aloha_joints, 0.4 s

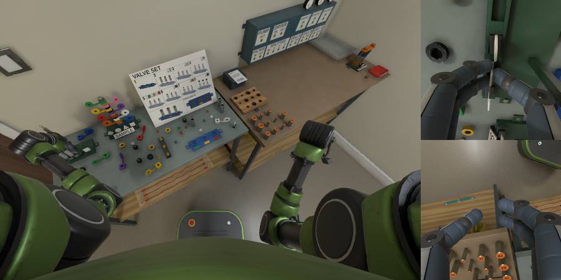R joints 21 -2 137 -29 -102 -147, 383 -391 915, 0 0 -100, -37 93 0, 20, tips 0 -19 145, 12 18 147, -12 18 147. L joints 56 23 86 19 -74 156, 438 677 827, 2 -4 -100, 86 50 0, 0, tips 0 9 145, 12 -6 146, -12 -5 146. Torso joints 562. Base. Head 0 60. Camera 99 1 1551, 50 0 -87, 0 -100 0
[0.973, 0.405, 1.502, 0.325, -1.284, 2.720, 0.00, 0.000, 0.009, 0.145, 0.012, -0.006, 0.146, -0.012, -0.005, 0.146, 0.363, -0.042, 2.383, -0.507, -1.788, -2.570, 0.16, 0.000, -0.019, 0.145, 0.012, 0.018, 0.147, -0.012, 0.018, 0.147, 0.562, 0.000, 0.000, 0.000, -0.001, 1.047]

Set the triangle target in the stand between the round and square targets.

[0.971, 0.404, 1.511, 0.328, -1.296, 2.717, 0.00, 0.000, -0.003, 0.139, 0.012, 0.001, 0.143, -0.012, 0.004, 0.142, 0.363, -0.042, 2.383, -0.507, -1.789, -2.570, 0.16, 0.000, -0.019, 0.146, 0.012, 0.018, 0.147, -0.012, 0.018, 0.147, 0.562, 0.000, 0.000, 0.000, -0.001, 1.047]
